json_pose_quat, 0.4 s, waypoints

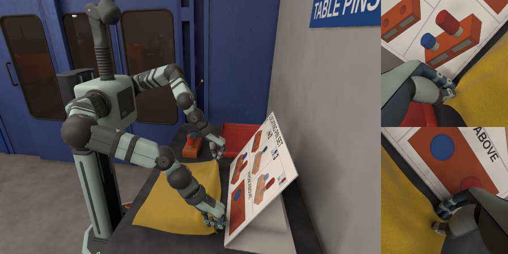R 587 -403 13, 1 1 -100, 100 1 1, 13, tips 11 25 104, 20 50 106, 5 50 105, -9 34 56. L 566 -95 65, -1 0 -100, -100 0 1, 0, tips 12 -33 105, 20 -42 105, 4 -42 106, -8 -36 47. Base. Camera 633 -906 557, -20 90 -40, 98 21 -3
{"right": {"position": [0.587, -0.403, 0.013], "rotation": [0.001, -0.702, -0.712, -0.004], "gripper": 0.013, "thumb": [0.011, 0.025, 0.104], "index": [0.020, 0.050, 0.106], "middle": [0.005, 0.050, 0.105], "ring": [-0.009, 0.034, 0.056]}, "left": {"position": [0.566, -0.095, 0.065], "rotation": [0.004, 0.706, -0.708, -0.002], "gripper": 0.000, "thumb": [0.012, -0.033, 0.105], "index": [0.020, -0.042, 0.105], "middle": [0.004, -0.042, 0.106], "ring": [-0.008, -0.036, 0.047]}, "base": [0.000, 0.000, 0.000]}

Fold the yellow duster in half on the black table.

{"right": {"position": [0.583, -0.403, 0.010], "gripper": 0.000, "thumb": [0.013, 0.032, 0.105], "index": [0.020, 0.040, 0.105], "middle": [0.005, 0.042, 0.105], "ring": [-0.009, 0.034, 0.055]}, "left": {"position": [0.567, -0.095, 0.065], "thumb": [0.015, -0.053, 0.097], "index": [0.017, -0.033, 0.102], "middle": [0.004, -0.033, 0.101]}}
